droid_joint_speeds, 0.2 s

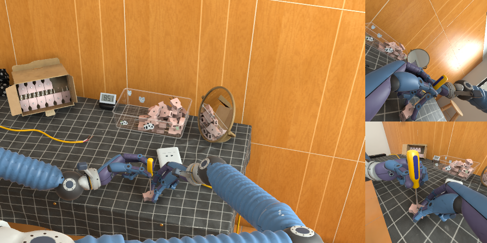R joints 80 66 -95 100 128 -33 -12, 676 -293 627, -31 56 -77, 88 47 -1, 15, tips 17 19 145, 15 61 142, 7 37 67, -9 32 59. L joints 77 20 -104 98 118 35 39, 671 -274 719, -7 -100 5, -100 7 -6, 10, tips 16 -28 144, 22 -54 143, 7 -52 142, -9 -29 61. Torso joints 217. Camera -521 -616 1936, 76 15 -64, 22 -97 3

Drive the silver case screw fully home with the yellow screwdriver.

[0.00, 0.00, 0.00, 0.00, 0.00, 0.00, 0.00, 1.00, 0.000, 0.000, 0.000, 0.000, 0.000, 0.000, 0.000, 0.000, 0.000, 0.000, 0.000, 0.000, 0.00, 0.01, 0.06, -0.13, -0.53, -0.34, 0.53, 1.00, 0.000, 0.000, 0.000, 0.000, 0.000, 0.000, 0.000, 0.000, 0.000, 0.000, 0.000, 0.000, 0.000]
